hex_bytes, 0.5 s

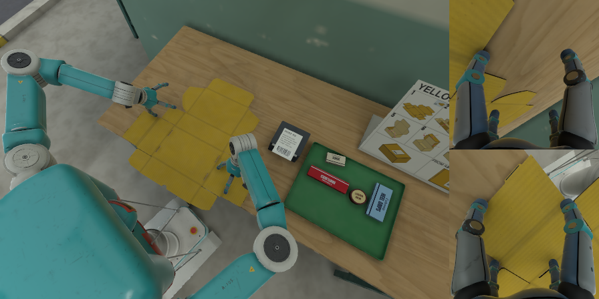R 11 807 222, -11 98 -17, -87 -1 50, 126, tips 0 -73 123, 72 0 123, 0 72 123, -74 0 123. L -309 783 561, 27 84 46, -86 0 51, 126, tips 0 73 123, 70 0 124, 0 -73 123, -73 0 123. Base. Camera 1632, -3 92 38, 100 4 0

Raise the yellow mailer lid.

9458078458008008000008008008008008008008008008008148007FF9187F67537F58017E90008008008008268007F4800800800800800800800800800
